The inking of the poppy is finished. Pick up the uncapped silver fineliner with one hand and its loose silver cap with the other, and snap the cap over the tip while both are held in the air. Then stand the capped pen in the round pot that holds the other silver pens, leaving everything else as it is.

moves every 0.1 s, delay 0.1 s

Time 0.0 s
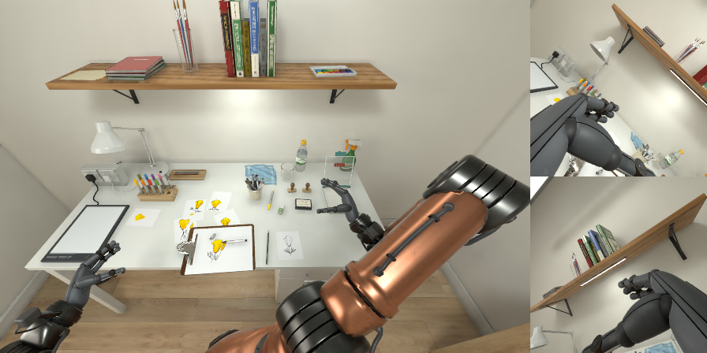C543 R542618354403496526525460588081t513490603i518589604m503590605r489590602e580561304 L405626310575498567566487426081t513510603i518411604m503411605r489410602e394560227

hold
Rm500499500
Ri498500500m500484499r500491501
Ri496500500m500463488r500464495
Ri496500500m501453468r502447473
Ri497500500m502465463r502457456
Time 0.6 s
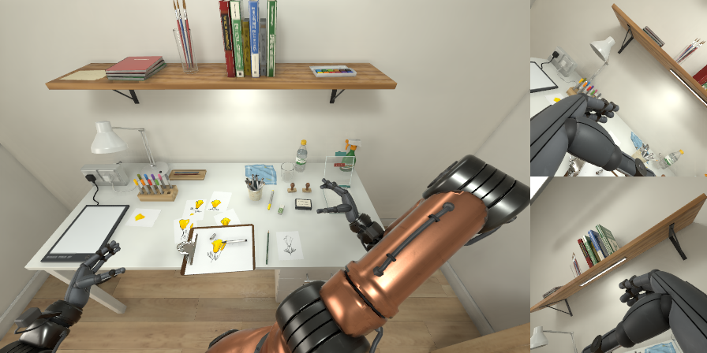C543 R542618354403496526525460588073t513490603i515589604m503561599r489565601e580561304 L405626310575498567566487426081t513510603i518411604m503411605r489410602e394560227

Rm501485473r502481464
Rr501496482
Rm500499495r500499494
Rm500500496r500500495
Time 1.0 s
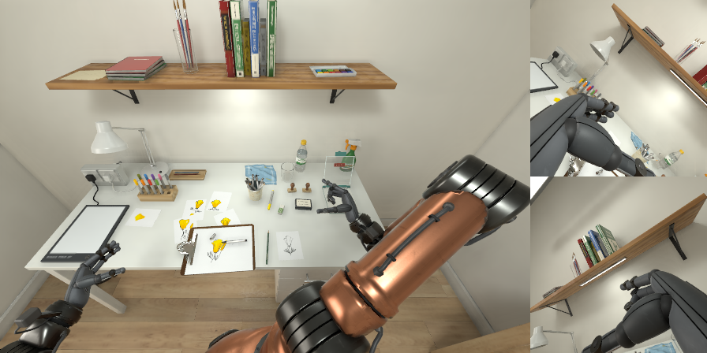C543 R542618354403496526525460588061t513489603i513589604m505537565r492533559e580561304 L405626310575498567566487426081t513510603i518411604m503411605r489410602e394560227

Lm500501500
Rr500501498 Li498500500m500516499r500509501
Li496500500m500537488r500536496
Li496500500m501547468r502554473
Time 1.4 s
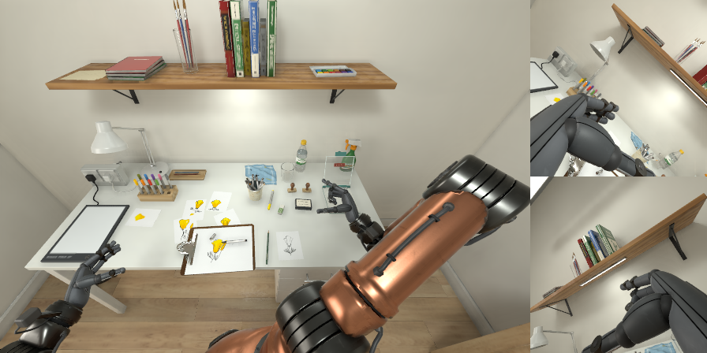C543 R542618354403496526525460588061t513489603i513589604m505537562r491534556e580561304 L405626310575498567566487426078t513510603i516411604m503429603r489424603e394560227

Li497500500m502535463r502543457
Lm501515473r502520463
hold
Lm500501495r500501494
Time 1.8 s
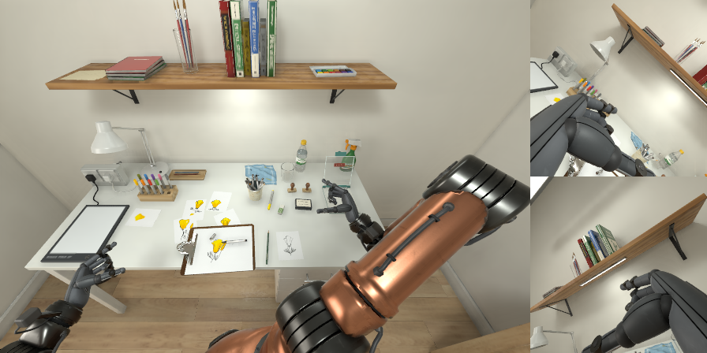C543 R542618354403496526525460588061t513489603i513589604m505537562r491534556e580561304 L405626310575498567566487426061t513511603i513411604m505463566r491467560e394560227

Lm500500496r500500496
R500502500 L500502500r500499496
R500508500e500508500 L500508500e500508500
R500516500e499516500 L500516500e500516499
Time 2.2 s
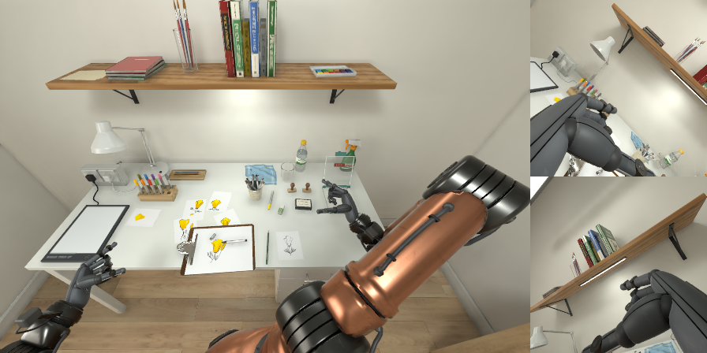C543 R542619354403495526525460588061t513489603i513589604m505537562r491534556e580561304 L405627310575498567566487426061t513511603i513411604m505463562r491467556e394560227

R500522500e500523500 L500523500e500523500
R500526500e502526501 L500526500e498526502
R500524500e502524501 L500524500e499524501
R500522500e501522500 L500521499e500521500
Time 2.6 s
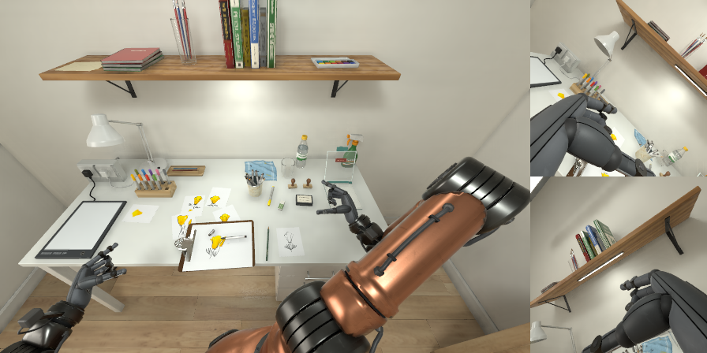C543 R542620355403495526525460588061t513489603i513589604m505537562r491534556e581562305 L405628310575498567566487426061t513511603i513411604m505463562r491466555e393561227

R500521499e500521500 L500520499e500520500
R500520499e500520500 L500520500e500520500
R500518500e499519500 L500519500e500520500
R500518500e499519499 L500518500e501519499
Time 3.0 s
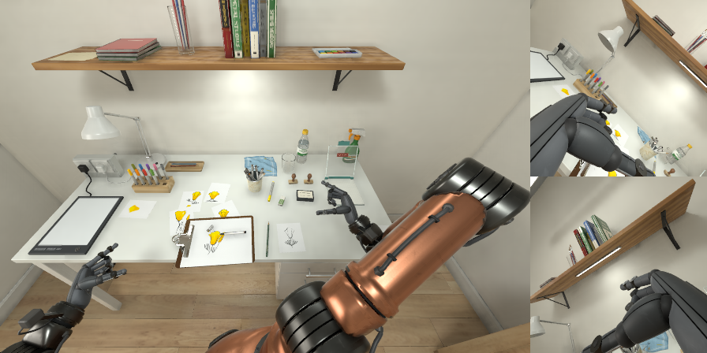C543 R542620354403495526525460588061t513489603i513589604m505537562r491534556e581563305 L405628310575498567566487426061t513511603i513411604m505463562r491466555e393561227

R500515500e497515498 L500514500e503516498
L500507500
hold
hold
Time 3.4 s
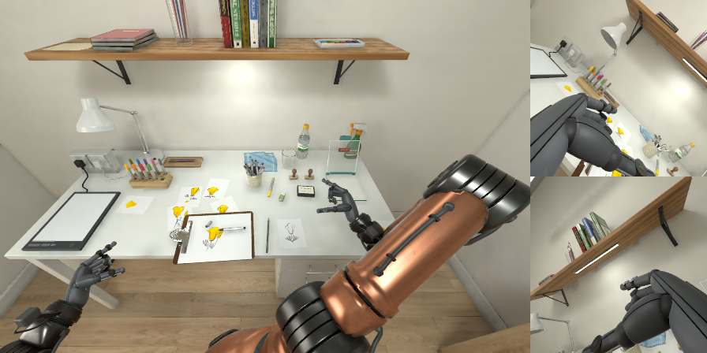C543 R542618354403496526525460588061t513489603i513589604m505537562r491534556e580561304 L405626310575498567566487426061t513511603i513411604m505463562r491466555e394560227

hold
hold
R493506500496496500500t500503501i500497501 L505504502498502500500t500497501i500503501
R484511501493492499500t500509500i500490499 L510508504495504500500t500491500i500510499
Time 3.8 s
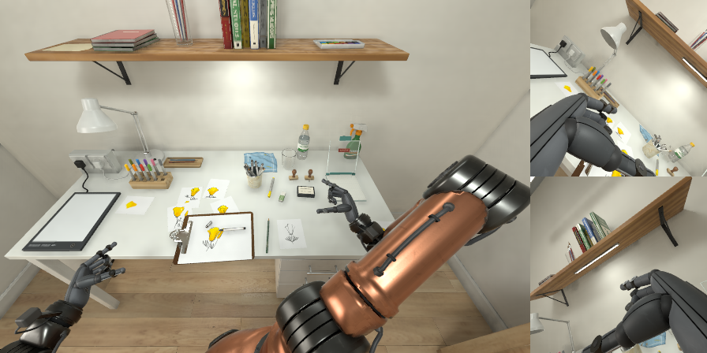C543 R542618354403496525525460588061t513489603i513589604m505537562r491534556e580561304 L405626310575498566566487426061t513511603i513411604m505463562r491466555e394560227

R478515501490489499500t500511496i500489496 L513512506492505499500t500489496i500511496
R475517500488488498500t500511492i500487488 L515513506491506499500t500489492i500513488
R474518499487487497500t500512487i500489488 L517514506491507500500t500488487i500511488
R474519498487487497500t500512490i500490492 L517515505490507501500t500488490i500510492
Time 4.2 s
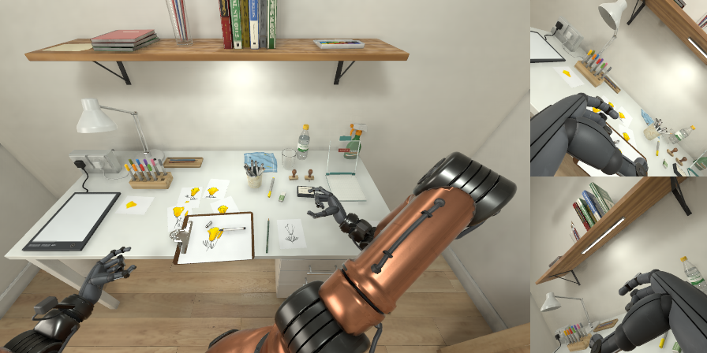C543 R531626354400501506506477597036t513505597i513570595m505537562r491534556e578562309 L412633313581505559558477422036t513495597i513430595m505463562r491466555e395560231

R474520497487487496500t501512494i501490497 L516516505489507501500t501488494i501510497
R475520496487487495500t501510497i501494499 L516516505489506501500t501490497i501506499
R475520495487488494500t501505499i501495500 L516517504489506502500t501495499i501505500
R476520494488488494500i500497500 L515517504489506502500i500503500
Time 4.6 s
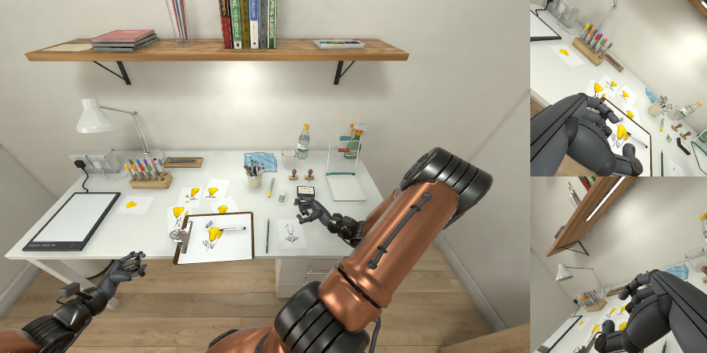C543 R520635351401507487486496599019t514518590i514561592m505537562r491534556e574564315 L420640315586515549551465422019t514482590i514439592m505463562r491466555e398560236

R477521493488488493500 L514517503489505503500
R478521492488488492500t500501500 L513517503489505504500t500499500
R479521491488489491500t499499500i500499500 L513516502489505504500t499501500i500501500
R480522491489489490500t500503499i501495498m500500499r500500499 L512516502489504505500t500497499i501505498m500500499r500500499
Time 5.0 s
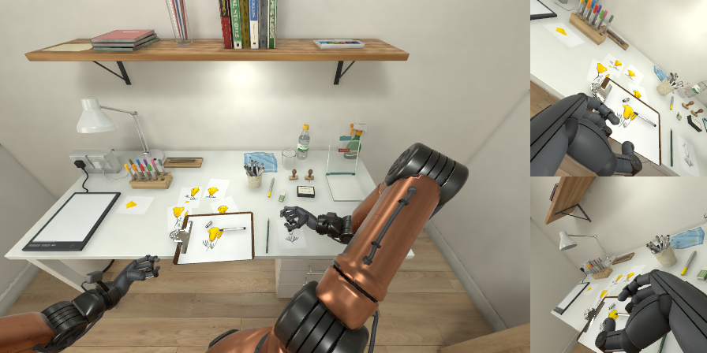C543 R511643348405512470472514595017t514518590i514559592m505537562r491534556e571565319 L425647316588525540547456424017t514482590i514441592m505463562r491466555e400560241

R481522491490490488500t500501500i500499500m501500500r501500500 L510517502490503506500t500499500i500501500m501500500r501500500
R482523491490490487500i500501500r501500500 L508516502490503506500i500499500r500500501
R483523491491490487500m500500501r500500501 L507513502490503506500m500500501r500500501
R485523492492491486500r499500500 L507509503490502507500
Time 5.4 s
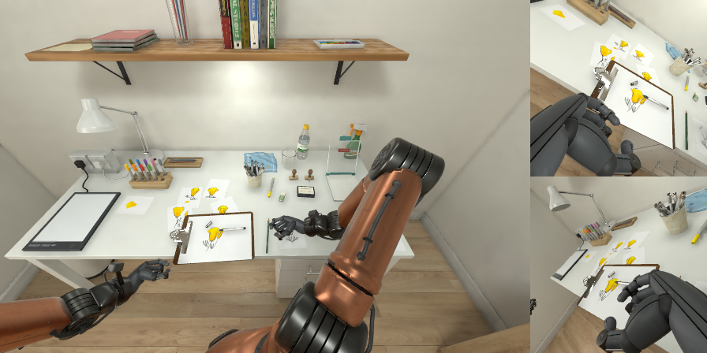C543 R503655343416523451461536585016t514519590i514558591m505537562r492534555e564566326 L429655316587539530548447430016t514481590i514442591m506463562r492466556e405559248

R487524493493492485500 L506506503490502509500
R488523494494492485500 L504503503491502509500
R489520496495492484500 L502502503492501509500
R490515498497493483500 L501502504493500510500
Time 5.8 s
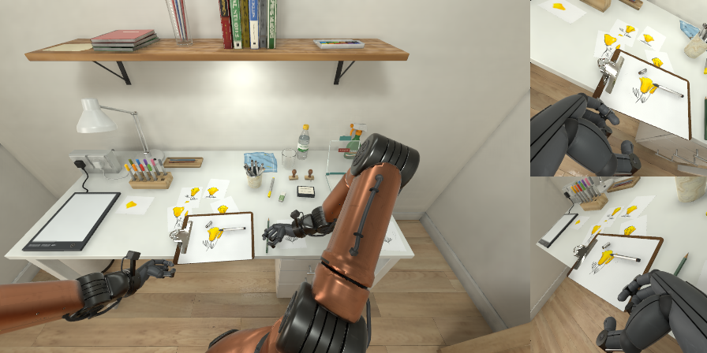C543 R498664340427533440461551577016t514519590i514559591m505537562r491534555e558566330 L431657317583552522552444435016t514481590i514441591m505463562r492466556e410556251

R491509500500494482500 L500502505494500511500
R491504503501495482500 L500502506494500511500
R491502506503496482500 L499502507495499512500
R491502510506497482500 L497502508496498512500
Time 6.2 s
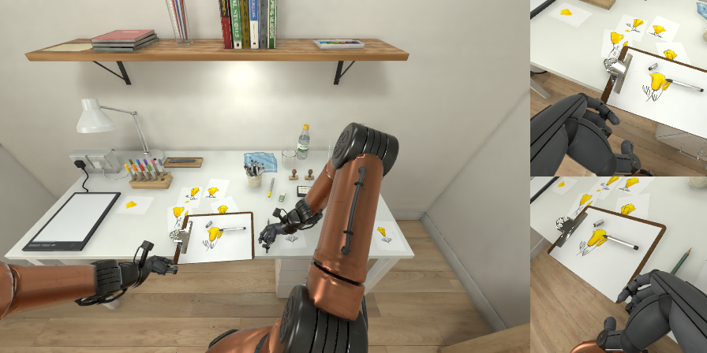C543 R495669341446553435471561574016t514519590i514559591m505537562r491534555e544559332 L430659320571568517563449441016t514481590i514441591m505463562r492466556e421552256

R490501514508498483500 L496502509497498512500
R488501517510498485500 L497502510498498512500
R486501521512499487500 L496502511499498512500
R483501523514500488500 L496503513500498512500
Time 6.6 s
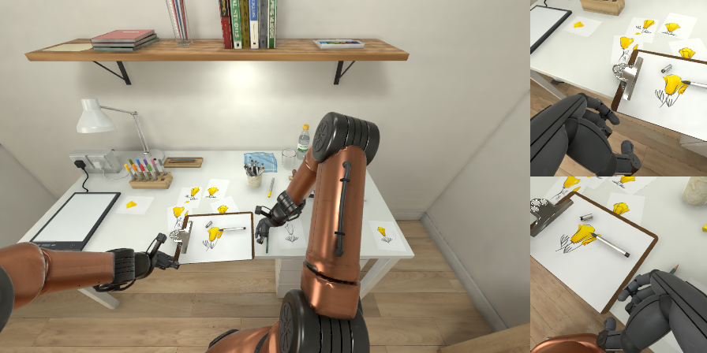C543 R490671348461572443482555582016t514519590i514559591m505537562r491534555e534554332 L428660324558580516573459445016t514481590i514441591m505463562r492466556e426551259

R480502525516501490500 L496503514501497512500
R477503526517501493500 L495502514503497512500e480513497
R475503527518501495500 L496501516504497512500e486513501
R473503526518501498500 L498501517505497512500
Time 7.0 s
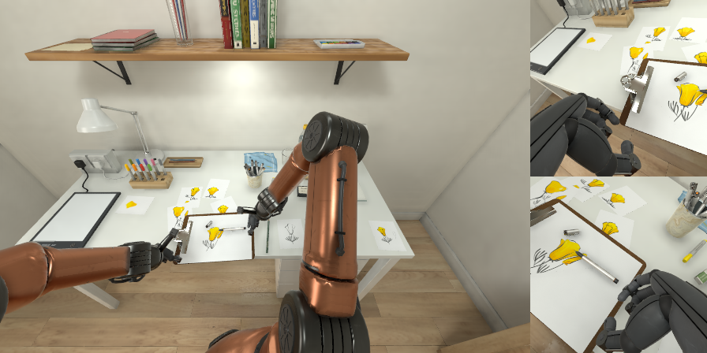C543 R481672360471588463489535593016t514519590i514559591m505537562r491534555e533558334 L426662331542588521581475447016t514481590i514441591m505463562r492466556e420555260

R470502525518501501500 L499502517505497511500
R467503523518501502500 L499503517506497510500
R466507519518501504500 L499502516506498509500
R468511516516501505500 L500502514506498507500
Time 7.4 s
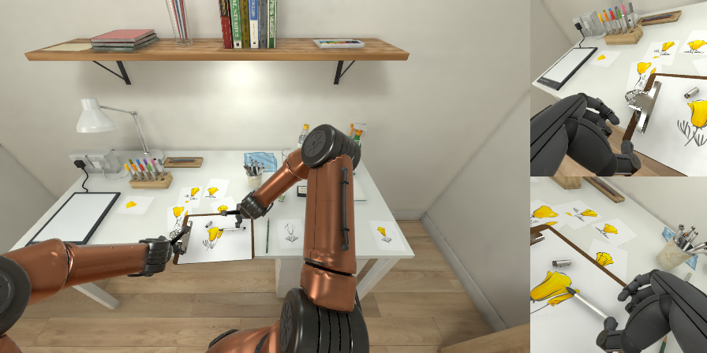C543 R467674371468594488489509599016t514519590i514559591m505537562r491534555e534571341 L425663338527592530586492449016t514481590i514441591m505463562r492466556e421560264

R480517509509500504500 L501502510505499506500
R492521502504500502500 L501501507504499504500
R499516500
R501506500 L501500501
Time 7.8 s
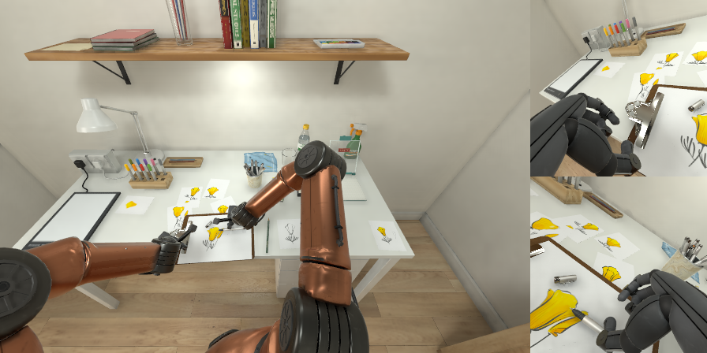C543 R462681374464593496489500599016t514519590i514559591m505537562r491534555e532582346 L424663342521591535587500450016t514481590i514441591m505463562r492466556e422563266

hold
hold
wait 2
R503510497
R505520494500501500500
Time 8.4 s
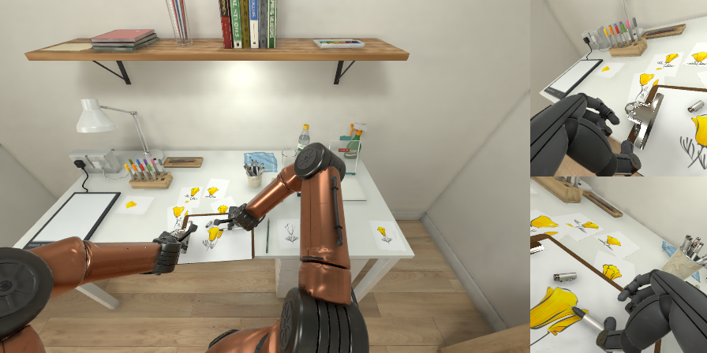C543 R462682374464593497489500599016t514519590i514559591m505537562r491534555e533584346 L425664342521591535587500450016t514481590i514441591m505463562r492466556e422563266

R505524494
R503521496
R502515498
R501509500
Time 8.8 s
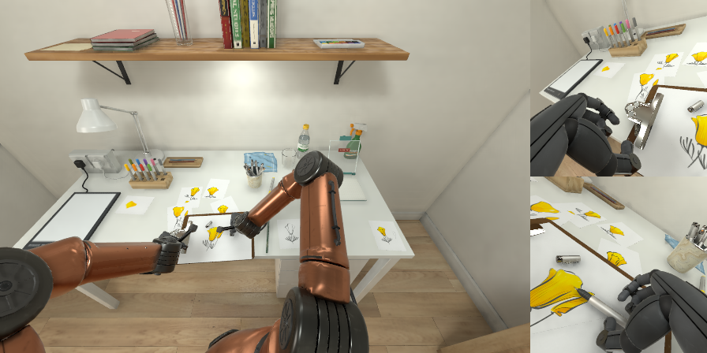C543 R464691372464593497490500600016t514519590i514559591m505537562r491534555e533592347 L425664342521591535587499450016t514481590i514441591m505463562r492466556e422563266

hold
R500501500
R500501499
hold
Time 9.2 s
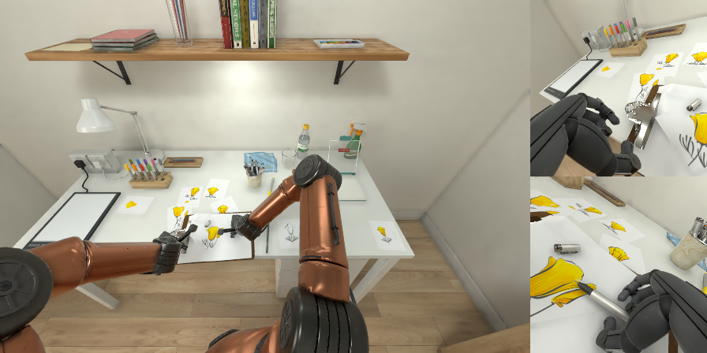C543 R464693372464593497490500600016t514519590i514559591m505537562r491534555e533593348 L425664342521591535587500450016t514481590i514441591m505463562r492466556e422563266

Rt500500501
R500500499
R500499500
R500499500
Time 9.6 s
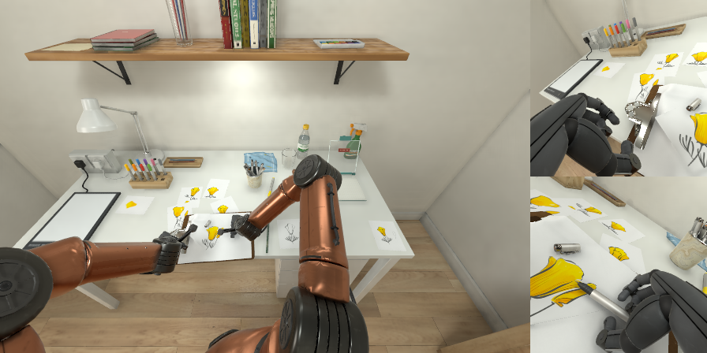C543 R464692372464593497490500600016t514520590i514559591m505537562r491534555e533592348 L425664342521591535587499450016t514481590i514441591m505463562r492466556e422563266

hold
hold
Rt500501500
Rt500505500i500495501
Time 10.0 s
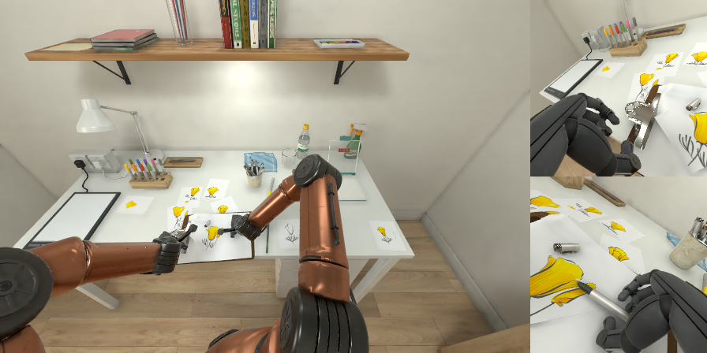C543 R464692372464593497490500600016t514520591i514559591m505537562r491534555e533592348 L425664342521591535587499450016t514481590i514441591m505463562r492466556e422563266

Ri500495500
Ri500495500
Ri501495500
Rt500502500i500495500
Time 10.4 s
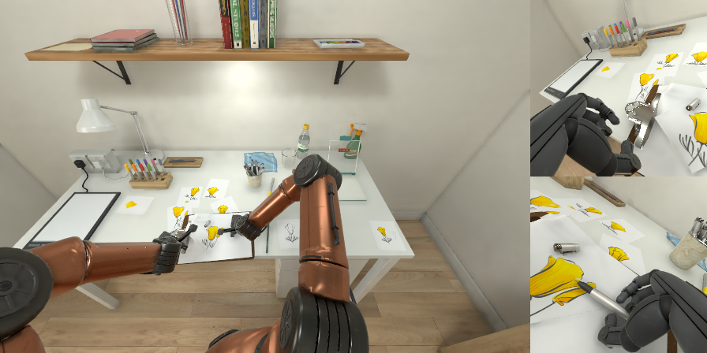C543 R464692372464593497490500600009t514524591i515554592m505537562r491534555e533592348 L425664342521591535587499450016t514481590i514441591m505463562r492466556e422563266

Ri501495500
Rt500503500i500495500
Ri501495500
Rt500503500i501495500
